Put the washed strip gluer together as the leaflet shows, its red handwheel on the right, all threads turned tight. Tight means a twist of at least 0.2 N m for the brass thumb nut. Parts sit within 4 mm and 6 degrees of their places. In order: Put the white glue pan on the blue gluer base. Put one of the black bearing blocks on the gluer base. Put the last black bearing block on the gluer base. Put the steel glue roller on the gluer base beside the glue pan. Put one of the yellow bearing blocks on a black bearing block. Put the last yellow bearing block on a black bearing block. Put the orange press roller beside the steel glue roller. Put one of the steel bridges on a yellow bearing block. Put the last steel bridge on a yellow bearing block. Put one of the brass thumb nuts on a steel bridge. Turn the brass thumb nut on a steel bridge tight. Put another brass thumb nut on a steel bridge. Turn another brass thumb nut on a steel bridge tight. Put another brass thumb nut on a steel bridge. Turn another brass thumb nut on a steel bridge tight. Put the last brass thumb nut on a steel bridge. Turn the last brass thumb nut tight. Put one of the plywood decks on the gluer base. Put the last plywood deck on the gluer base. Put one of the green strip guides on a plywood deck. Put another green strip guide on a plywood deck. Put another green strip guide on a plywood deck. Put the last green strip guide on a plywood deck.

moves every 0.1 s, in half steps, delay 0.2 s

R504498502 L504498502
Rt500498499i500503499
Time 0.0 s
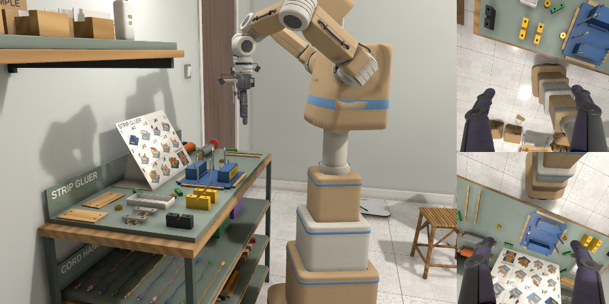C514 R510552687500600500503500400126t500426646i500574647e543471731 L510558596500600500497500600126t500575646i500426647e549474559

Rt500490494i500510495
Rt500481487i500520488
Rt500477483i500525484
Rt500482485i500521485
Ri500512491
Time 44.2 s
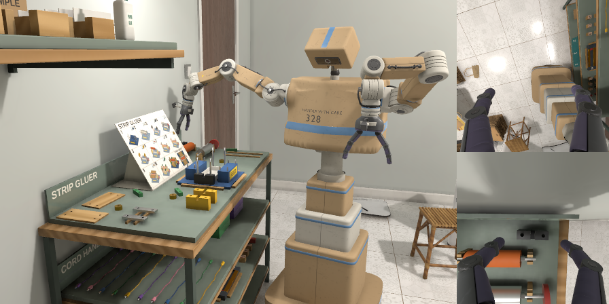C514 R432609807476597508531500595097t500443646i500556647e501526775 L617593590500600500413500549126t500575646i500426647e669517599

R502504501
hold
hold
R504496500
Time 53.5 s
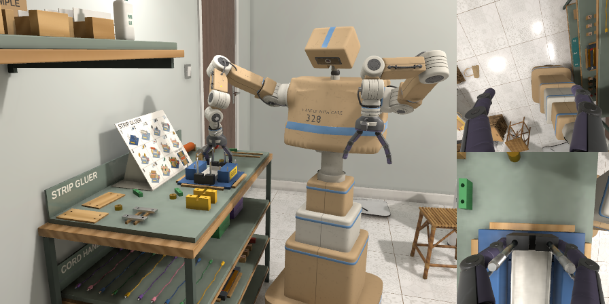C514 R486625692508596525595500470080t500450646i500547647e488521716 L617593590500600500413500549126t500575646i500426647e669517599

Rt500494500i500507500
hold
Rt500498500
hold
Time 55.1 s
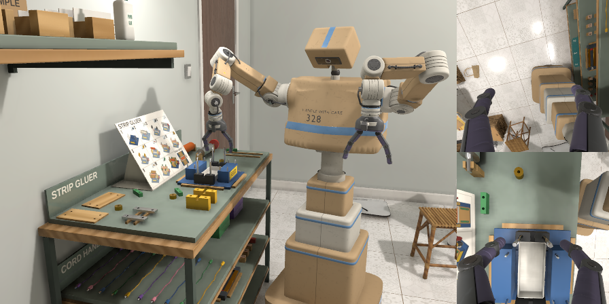C514 R485604694507597524594501467096t500444646i500556647e493510725 L617593590500600500413500549126t500575646i500426647e669517599

R481490577495542502500t500495500i500505500e503502580
R480502579496544505500t500495500i500505500e509500577
R482502579495546506500i500505500e517496574
R481500581495546506500t500495500i500505499e522500573
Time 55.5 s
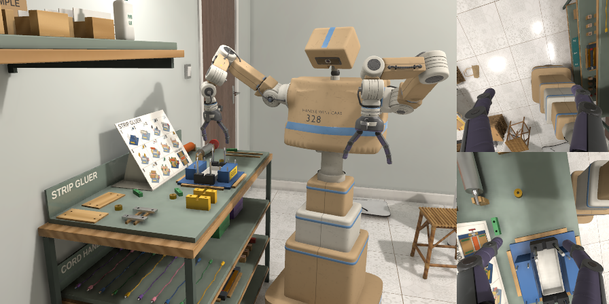C514 R482601708512598516581500441106t500438646i500561647e495510743 L617593590500600500413500549126t500575646i500426647e669517599

R482500579496546505500t500496500i500504499e525498566
R482502579498544505500t500495500i500506500e526502560
R481500581499546508500i500504500
R481502581499546508500t500494500i500506500
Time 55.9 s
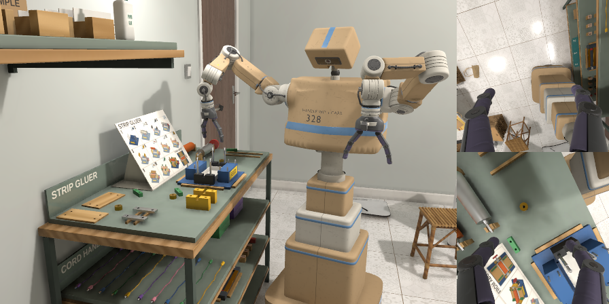C514 R477602725513599508557499418118t500432646i500567646e500510759 L617593590500600500413500549126t500575646i500426647e669517599

R482502579499544508500t500496500
R482502578499544508500t500494499i500506499
R482500579499544508500
R482500578501544507500t500494498i500506498
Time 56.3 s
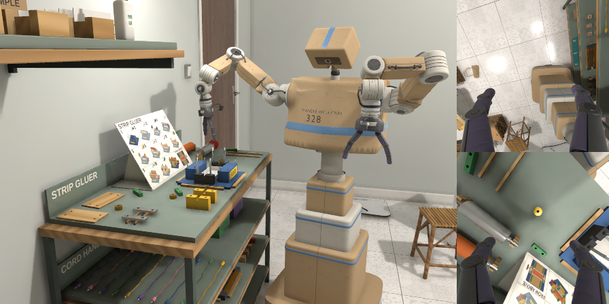C514 R473603741509600502527499404126t500426646i500573646e507512772 L617593590500600500413500549126t500575646i500426647e669517599

R482500578501544507500t500497499i500503499
R482502579500546509500t500494496i500506496
R483500576502544510500t500497498i500503498
R484500570503540508500t500494496i500506496
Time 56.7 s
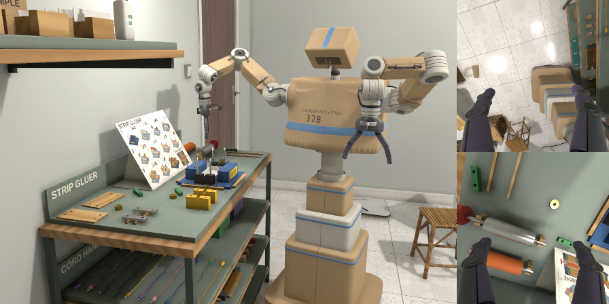C514 R469604758504600499495499400126t500421644i500578644e514513779 L617593590500600500413500549126t500575646i500426647e669517599

R488500556502532505500i500505497
R493504534503520503500
R499506513
R502506501
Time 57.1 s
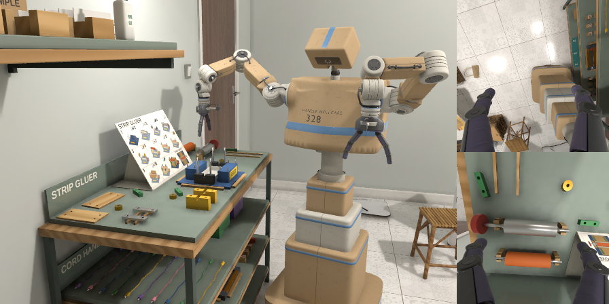C514 R466605769500600500471500404126t500415640i500584641e516515782 L617593590500600500413500549126t500575646i500426647e669517599

hold
R504500502
hold
hold
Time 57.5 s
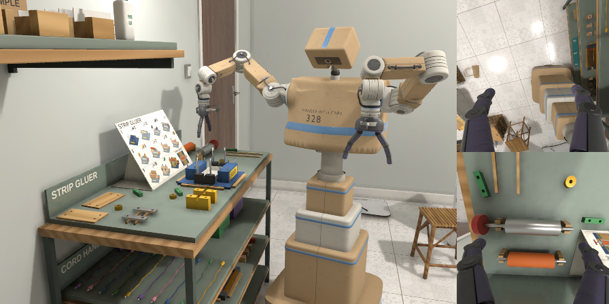C514 R466606770500600500471500404126t500415640i500585640e516515782 L617593590500600500413500549126t500575646i500426647e669517599

hold
R503516499
R505536498497500501500
R505550498
R504552500
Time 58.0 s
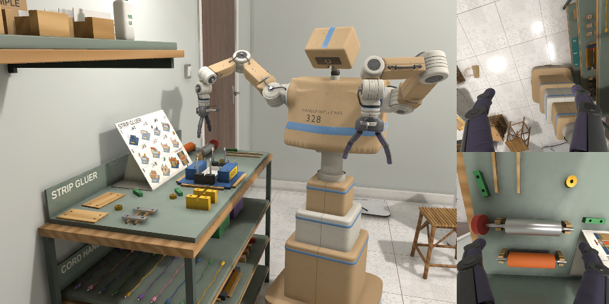C514 R466609769500600500471500404126t500415640i500585640e515517783 L617593590500600500413500549126t500575646i500426647e669517599

R503546499
R503538499
R504526502
R504518502
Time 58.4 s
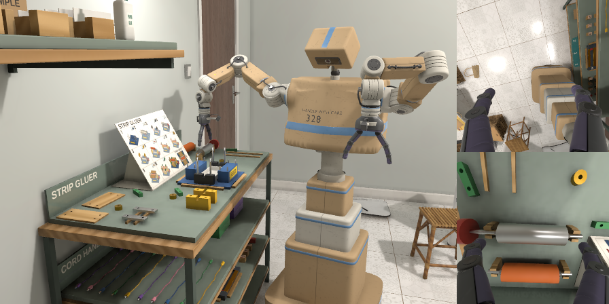C514 R466619769500600499471499404126t500415640i500585640e512523784 L617593590500600500413500549126t500575646i500426647e669517599

hold
R502502501
R502498501
Rt500514506i500488506
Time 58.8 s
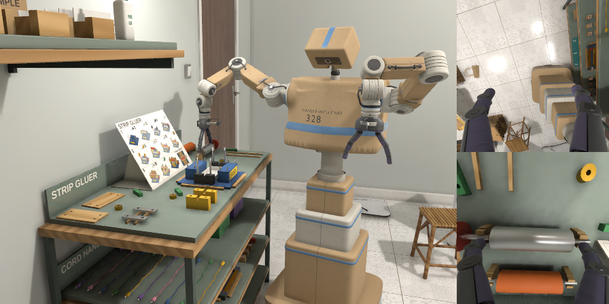C514 R466623769500600499471499404126t500415640i500585640e511524784 L617593590500600500413500549126t500575646i500426647e669517599

hold
Ri500489506
Rt500495498i500497501
Rt500507503i500482506
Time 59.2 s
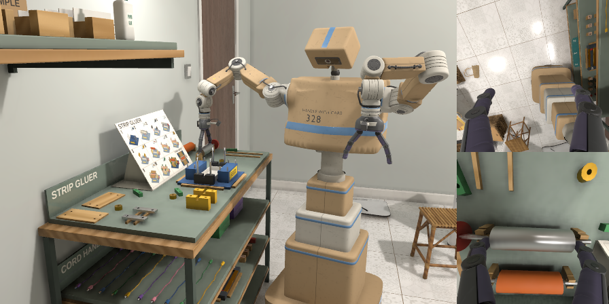C514 R466623769500600499471499404126t500423644i500577644e511524784 L617593590500600500413500549126t500575646i500426647e669517599

Rt500522506i500458507
Rt500538507i500440503
Rt500537507
Rt500547507i500433499
Ri500432499
